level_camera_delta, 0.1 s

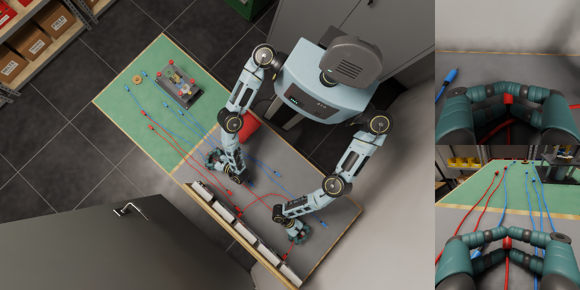R -50 1347 147, -73 48 50, 56 0 83, 0, tips 19 -6 109, 19 7 109, -19 10 108, -19 -11 108. L 436 1346 -271, 66 47 -58, -66 -1 -75, 0, tips 19 3 108, 19 -6 110, -19 -9 109, -19 11 109. Base. Camera 2213, 0 99 15, 100 0 0

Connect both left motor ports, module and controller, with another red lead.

R500499502501500500501t500500500i500498499m500498500r500503499 L500498501500500500500t500483482i500525467m500525470r500474470 B500500500
